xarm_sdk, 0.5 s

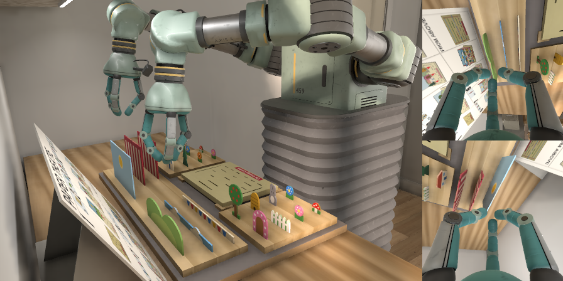R 647 -153 239, 18 -1 -98, 98 -8 18, 14, tips 0 -20 145, 11 6 144, -11 6 144. L 636 119 185, 16 4 -99, -95 -28 -16, 15, tips 0 20 145, 11 -7 144, -11 -7 145. Base. Camera 878 736 408, -47 -83 -28, -86 50 -4
right.set_servo_cartesian([646.9, -152.8, 239.1, 169.7, -0.1, 85.6])
right.set_gripper_position(82)
right.move_thumb(0.0, -19.9, 144.9)
right.move_index(10.5, 6.4, 144.4)
right.move_middle(-10.6, 6.4, 144.4)
left.set_servo_cartesian([636.3, 119.2, 185.1, -170.7, -0.1, -73.5])
left.set_gripper_position(88)
left.move_thumb(0.0, 19.7, 145.0)
left.move_index(11.5, -6.6, 144.5)
left.move_middle(-11.3, -6.8, 144.5)
base.move(0.0, 0.0, 0.0)

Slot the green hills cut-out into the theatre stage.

right.set_servo_cartesian([669.6, -129.8, 183.8, 168.1, 0.1, 89.6])
right.set_gripper_position(100)
right.move_thumb(0.0, -17.4, 146.3)
right.move_index(14.8, 8.9, 146.7)
right.move_middle(-14.7, 8.9, 146.7)
left.set_servo_cartesian([670.2, 151.6, 114.3, -168.0, -0.5, -89.6])
left.set_gripper_position(61)
left.move_thumb(0.0, 17.5, 146.6)
left.move_index(15.6, -9.0, 146.9)
left.move_middle(-15.5, -8.8, 147.0)
base.move(0.0, -0.1, 0.0)
